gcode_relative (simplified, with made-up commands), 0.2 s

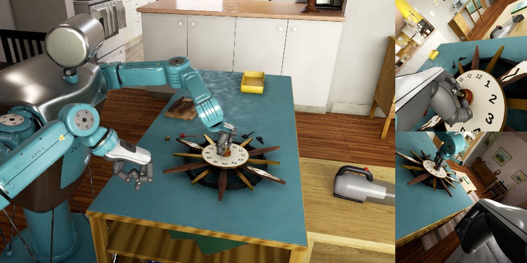R 499 -264 161, 0 0 -100, 91 42 0, 0, tips 21 44 80, 17 48 125, 6 43 74. L 663 121 53, 0 1 -100, -27 -96 -1, 14, tips 18 -27 107, 18 -66 108, 6 -45 63. Base. Camera 772 -873 655, -18 87 -47, 98 21 1

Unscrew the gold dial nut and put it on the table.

T2 G91 G1 X1.5 Y0.0 Z0.1 A-0.3 B-0.2 C-9.1 S20.1
T2 M100 (thumb) -1.0 4.4 0.0
T2 M100 (index) -0.9 -5.6 0.1
T2 M100 (middle) 0.0 1.1 2.0
